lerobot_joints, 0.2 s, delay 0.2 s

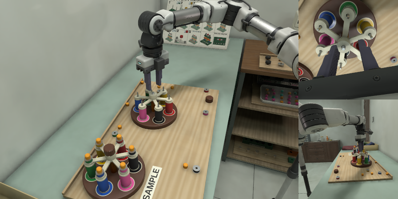R joints 39 102 -84 102 -77 93 -92, 726 114 138, 0 0 -100, -41 -91 -1, 37. Torso joints 524. Base. Camera 406 742 576, 39 -71 -58, -89 -45 -5
{"j1.pos": 39.1, "j2.pos": 102.4, "j3.pos": -84.2, "j4.pos": 101.6, "j5.pos": -76.7, "j6.pos": 92.7, "j7.pos": -92.3, "grip.pos": 34, "t1.pos": 523.5, "forward.pos": 0.0, "left.pos": 0.0, "turn_left.pos": 0.0}

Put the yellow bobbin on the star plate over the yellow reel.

{"j1.pos": 47.3, "j2.pos": 100.1, "j3.pos": -85.4, "j4.pos": 99.9, "j5.pos": -79.2, "j6.pos": 92.5, "j7.pos": -102.5, "grip.pos": 34, "t1.pos": 523.5, "forward.pos": 0.2, "left.pos": 0.1, "turn_left.pos": 0.0}
